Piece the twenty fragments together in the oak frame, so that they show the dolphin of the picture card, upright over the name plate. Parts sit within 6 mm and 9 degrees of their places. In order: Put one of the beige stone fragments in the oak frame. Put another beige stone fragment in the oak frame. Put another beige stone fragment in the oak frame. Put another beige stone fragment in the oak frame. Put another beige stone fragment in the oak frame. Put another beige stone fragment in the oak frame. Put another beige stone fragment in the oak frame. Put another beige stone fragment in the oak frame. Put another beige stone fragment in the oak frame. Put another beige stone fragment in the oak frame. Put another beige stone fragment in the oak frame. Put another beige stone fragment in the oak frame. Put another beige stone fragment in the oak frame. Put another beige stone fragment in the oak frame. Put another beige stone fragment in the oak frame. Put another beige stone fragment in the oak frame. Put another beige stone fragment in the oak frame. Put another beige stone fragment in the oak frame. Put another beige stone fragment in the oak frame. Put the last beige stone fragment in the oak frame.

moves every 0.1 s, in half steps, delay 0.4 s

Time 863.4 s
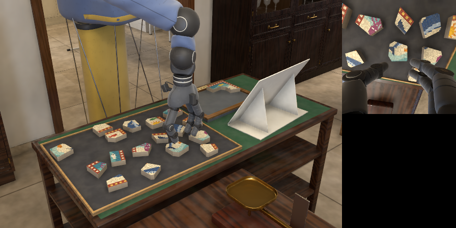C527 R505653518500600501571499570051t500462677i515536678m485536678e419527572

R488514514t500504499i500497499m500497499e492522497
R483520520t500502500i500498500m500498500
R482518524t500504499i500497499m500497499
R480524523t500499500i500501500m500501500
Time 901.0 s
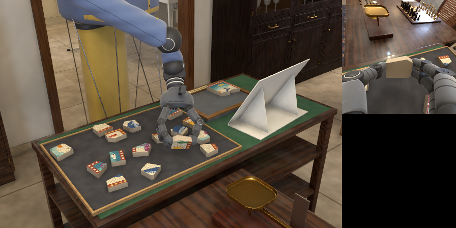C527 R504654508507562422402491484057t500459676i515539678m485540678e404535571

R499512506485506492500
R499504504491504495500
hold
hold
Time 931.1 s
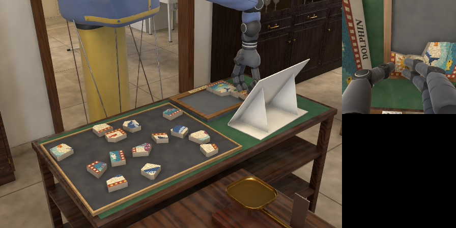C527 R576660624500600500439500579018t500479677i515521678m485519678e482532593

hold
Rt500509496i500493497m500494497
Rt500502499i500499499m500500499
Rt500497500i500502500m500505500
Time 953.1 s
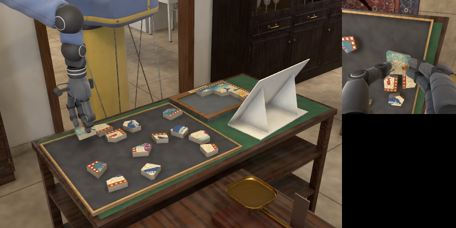C527 R426652540499600500445500584036t500471677i515530679m485528679e337534590

R595498579500532500500
R595496577500532500500
R595496579502532498500
R593496579502532498500
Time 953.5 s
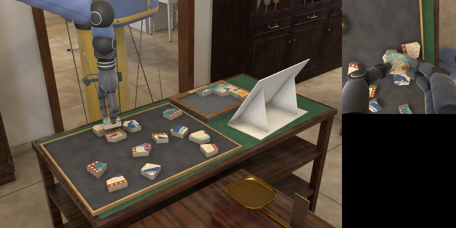C527 R447652556500600500467500594036t500471677i515530679m485528679e349534584

R595496581500532500500
R595496581500532500500
R595496579500532498500
R593496577500532498500
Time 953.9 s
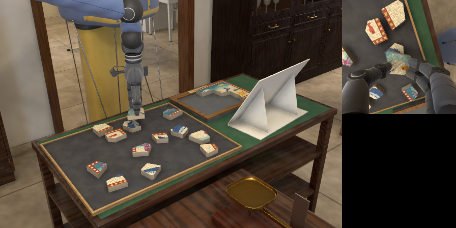C527 R469652572500600500491500600036t500471677i515530679m485528679e366536577

R593496579500532500500
R593494579500532500500
R593496579500532500500
R593496579502532498500
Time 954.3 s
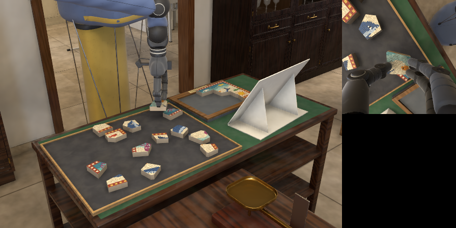C527 R490652588500600500516500599036t500471677i515530679m485528679e388538573

R595496579500532498500
R593500579500532500500e639412515
R593502579500530500500
R595502577500532498500
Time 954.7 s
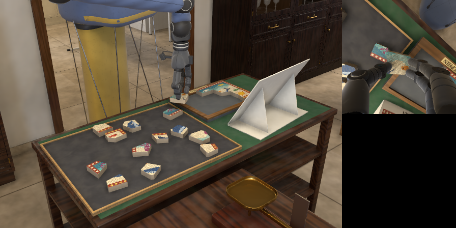C527 R512652604500600500539500592036t500471677i515530679m485528679e413542572

R581508567500528500500e603482528
R554512547500520498500
R540508532500514498500
R523508524500508498500
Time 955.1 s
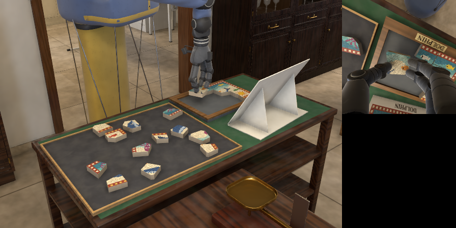C527 R532653620500600500559500581036t500471677i515530679m485528679e441532576

R516502515500504498500
R507500509
R501498506500502500500
hold
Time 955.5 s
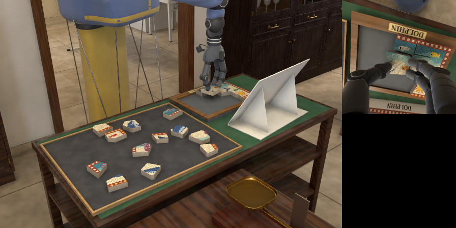C527 R542656627500600500568500573036t500471677i515530679m485528679e453533579

R500496502
hold
hold
R498498502
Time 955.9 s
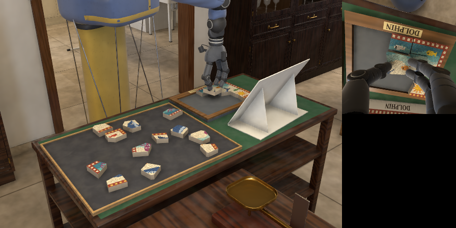C527 R543656628500600501569500572036t500471677i515530679m485528679e455533580

hold
R498496502
hold
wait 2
R500498502
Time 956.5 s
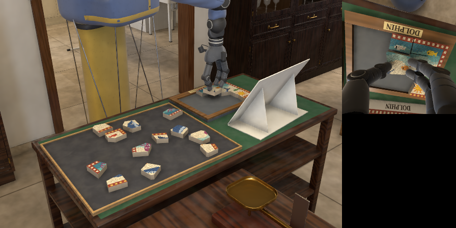C527 R543656628500600501569499572036t500471677i515530679m485528679e454534580

R498502502
R497506504
R499506504
R499506504
R500508502
R500508502
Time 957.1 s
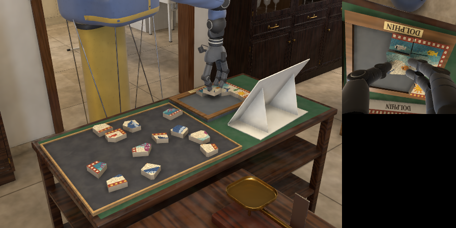C527 R543657628500600501569500572036t500471677i515530679m485528679e454534580

R500508502
R499506504
R499504506498498500500
R499500506
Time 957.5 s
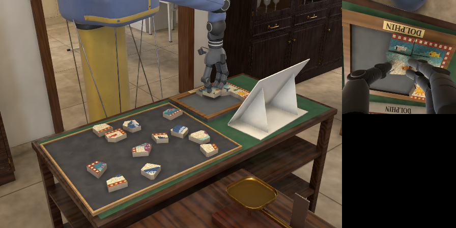C527 R543660628500600501569500572036t500471677i515530679m485528679e455536580

hold
Rt500511496i500490497m500492497
Rt500505498i500495498m500496498
Rt500498499i500500499m500502499
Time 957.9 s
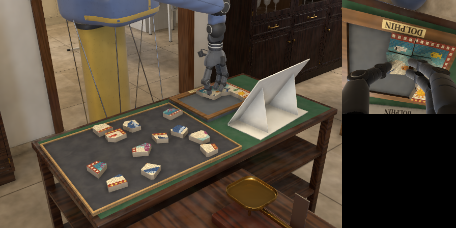C527 R543661629500600500569500573036t500471677i515530679m485528679e455537580

Rt500496500i500502500m500504500
Rt500496500i500502500
hold
Rt500499500m500501500
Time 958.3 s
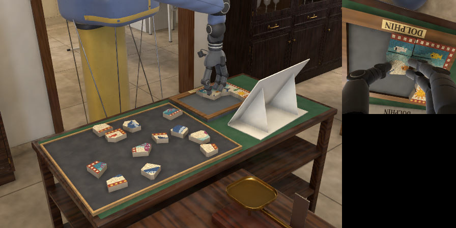C527 R543662629500600500569500573036t500470677i515530678m485528678e455537580

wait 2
R498488502
R496478501500502500500
R491470495500508500500e487484494
R484468487500516500500i500499500e475484490
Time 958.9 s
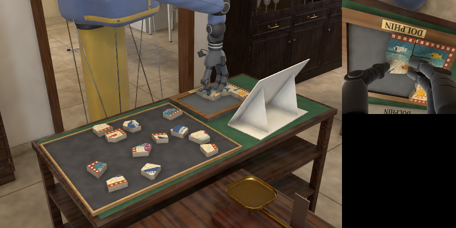C527 R543661629500600500569500573043t500466677i515532678m485532678e455537580

R469472475500528500500t500504499i500497499m500497499
R457478461500540500500t500501500i500499500m500499500
R441490448500554500500t500504499i500497499m500497499
R433494437500564500500t500499500i500500501m500500501
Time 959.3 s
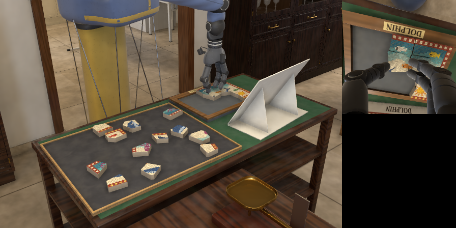C527 R541657627500600500572500570043t500466677i515532678m485532678e452533579

R429498435500566502500i500501500e422468480
R427498434500568502500i500501501e422466484
R431494437500568500500e407492484
R427498434500568500500
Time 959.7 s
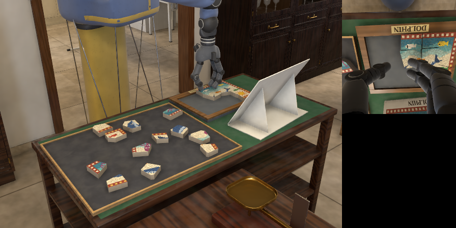C527 R530654618501600500591499541038t500469676i515530678m485530677e435534574

R429496433500568500500
R429496435500566502500i500500499
R436494442500560502500e424504496
R445494451500552500500e432500498
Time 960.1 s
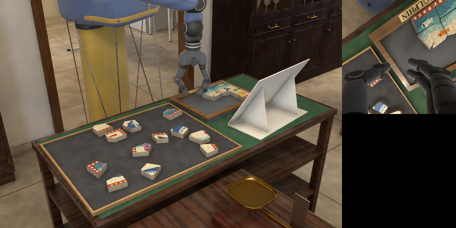C527 R515654603501600500600499490040t500468676i515531679m485531679e416530572

R457494461498540500500
R468494471498530502500
R478494483500520502500
R487496490500512500500
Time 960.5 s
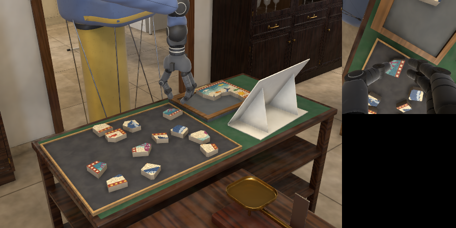C527 R500653590500600501584500445040t500468676i515531678m485531679e398531572

R494496497
hold
hold
hold
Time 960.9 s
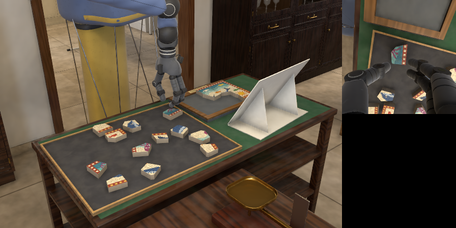C527 R493653584500600501571500430040t500468676i515531678m485531679e392531572

hold
hold
R501496504
hold
hold
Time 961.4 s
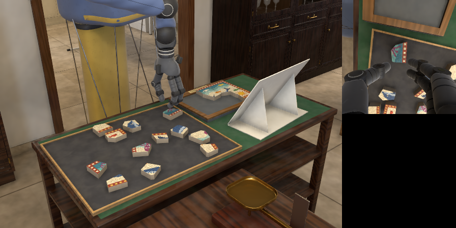C527 R493653583500600500570500429040t500468676i515531678m485531679e392531572

hold
R503506509m500498499
R508516513500496500500t500504500i500497500m500495499
R514520516500492500500t500500501i500499500m500498499
R515522519500492500500t500504499i500496499m500496499
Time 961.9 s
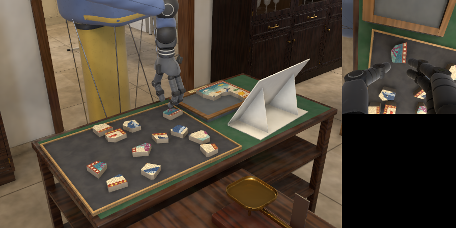C527 R493653584500600500570500429040t500468676i515531678m485531679e392531572

R512524516498494500500t500501500i500499500m500501500
R508524513498494500500t500504499i500498500m500498500
R505522509t500507498i500496499m500495499
R501516504t500499501i500500501m500501501
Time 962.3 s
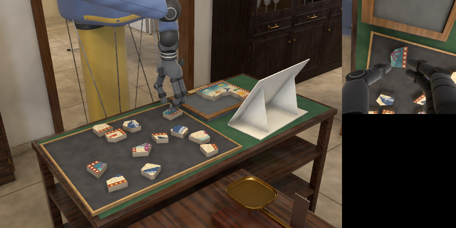C527 R496657586500600501573500432036t500469676i515529678m485527677e396533572

R500510502e500504500
R498504502i500502501m500504501e498500500
R499500504
R499498504
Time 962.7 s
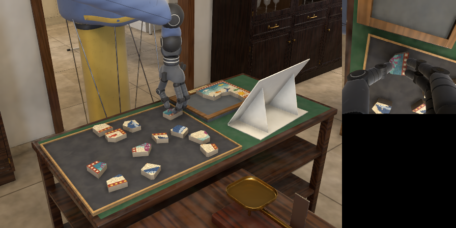C527 R497663588500600500575500434028t500475675i515526677m485524677e399536572

Rt500498500
Rt500504500i500496500m500496500
Ri500495500m500495500
Ri500495500m500495500
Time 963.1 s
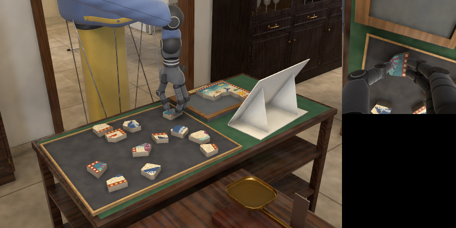C527 R497664588500600500575500434034t500471676i515528678m485528678e399536571

Rt500505500i500494500m500495500
Rt500505500i500494500m500494500
Rt500501500i500494500
Rt500500499i500493499m500499499
Rt500500499i500492499
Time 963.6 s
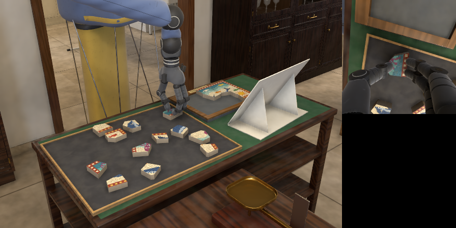C527 R497663588500600500575500434027t500475677i515525679m485524678e399536571

hold
hold
Rt500504499i500495498m500498500
Rt500508498i500492497m500494499
Rt500513496i500489496m500491498
Ri500488496m500491497
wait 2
R497486504
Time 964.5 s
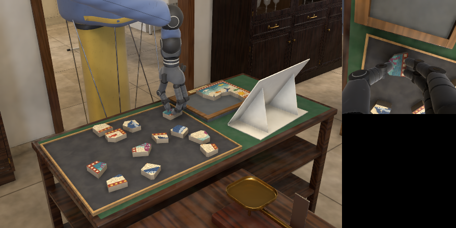C527 R497663588501600500575499434026t500474677i515523679m485522678e399536572

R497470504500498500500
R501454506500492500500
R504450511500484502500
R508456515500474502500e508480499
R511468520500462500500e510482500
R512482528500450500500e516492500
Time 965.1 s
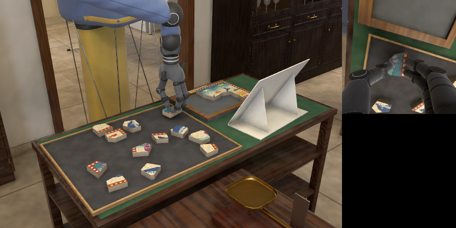C527 R497658588501600500577499436026t500474677i515523679m485522678e398534572

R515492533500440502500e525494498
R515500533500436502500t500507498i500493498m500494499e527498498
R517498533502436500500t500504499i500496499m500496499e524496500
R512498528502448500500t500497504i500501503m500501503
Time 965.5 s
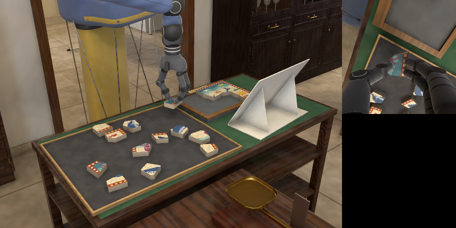C527 R500652592501600500591499460013t500481675i515517677m485518677e400530571

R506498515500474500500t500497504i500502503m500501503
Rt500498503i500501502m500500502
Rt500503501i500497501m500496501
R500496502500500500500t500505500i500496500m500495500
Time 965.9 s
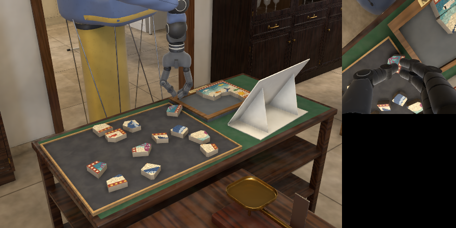C527 R503652598500600500600500504001t500487674i515510675m485512676e406529571

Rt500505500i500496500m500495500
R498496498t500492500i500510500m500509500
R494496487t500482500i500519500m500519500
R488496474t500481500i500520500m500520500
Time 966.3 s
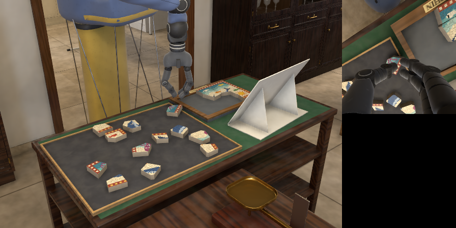C527 R503652598500600500600500507001t500487677i515510678m485511678e406529571

R486494461
R486496459
R489502468t500498500
R493506481
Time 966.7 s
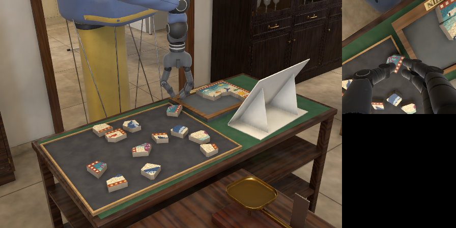C527 R502652595500600500600500507028t500474677i515524678m485524678e404529571

hold
hold
hold
hold
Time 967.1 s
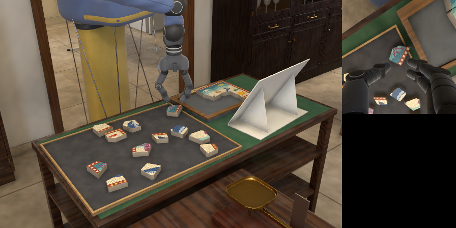C527 R499653587500600501600500506039t500469677i515530678m485530678e400529571

R499502506500506498500t500502500i500499500m500498500
R498508510500512498500t500506498i500496499m500495499
R498512514503520496500t500503500i500499500m500498500
R497514518503526494500t500500501i500499500e486510500
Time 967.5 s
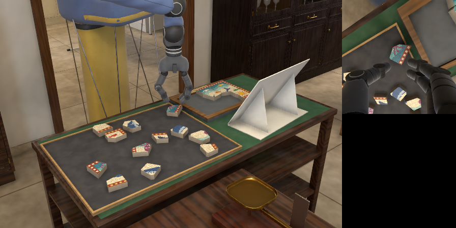C527 R499653587500600500600500506039t500468677i515530678m485530678e400530571

R495514519503530494500t500498501
R497514520505528495500
R497518518505522497500
R498516512502516498500
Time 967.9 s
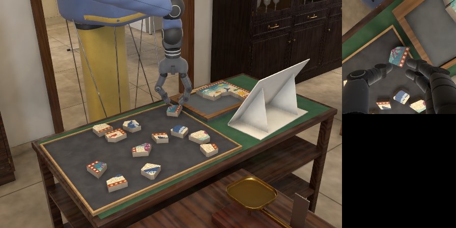C527 R499656590503600502600498492033t500472677i515528678m485528678e398531572

R499516508502508498500
R499516504
R499512504
R501506504
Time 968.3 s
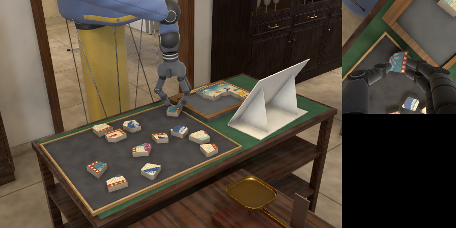C527 R499660593505600503597496475035t500470677i515528678m485528678e396534572

hold
hold
Rt500505500i500497501m500495500
Rt500506500i500496501
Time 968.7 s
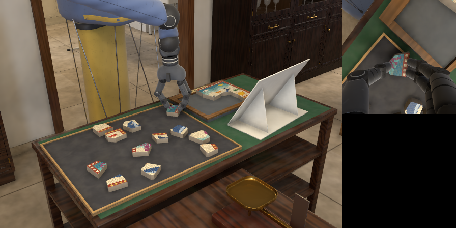C527 R499663593506600504597495474035t500470677i515528678m485528678e396536572

Ri500495500m500499500
Rt500506500i500494500
Rt500506500i500493500
Rt500501499i500493499
Ri500492499
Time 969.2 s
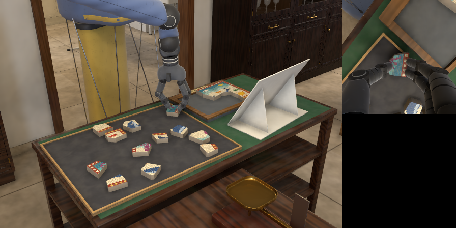C527 R499663593506600504597495474028t500475677i515526679m485525678e396536572

Rt500501499i500491499
hold
Rt500504499i500496498m500497499
Rt500508497i500493497m500494498
Rt500513496i500490496m500491498
Rt500513495i500488496m500492498
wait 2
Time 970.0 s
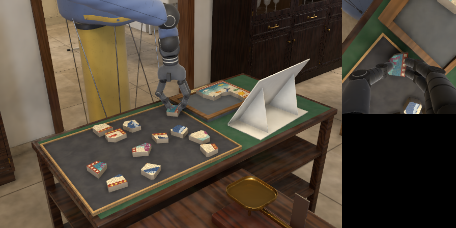C527 R499663593507600504596495474027t500474677i515523679m485525678e396536572

R498486502
R497472504498498502500
R503458507498492502500
R504452511498486502500e506478499
R508458515496474501500e515476496
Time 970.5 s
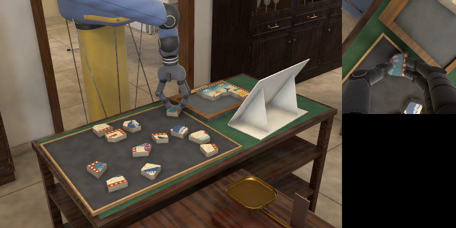C527 R499662593506600504597495474026t500475677i515524679m485523678e396535572

R511470522495460503500
R516482529495448505500
R519492533495440503500
R519496535495436503500e546490501
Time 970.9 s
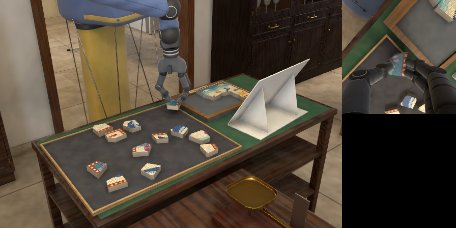C527 R500654595505600503599495486026t500475677i515524679m485523678e397531572

R517496535497436506500
R517496535497436504500
R517498535500436500500
R517496535500436500500e530496503
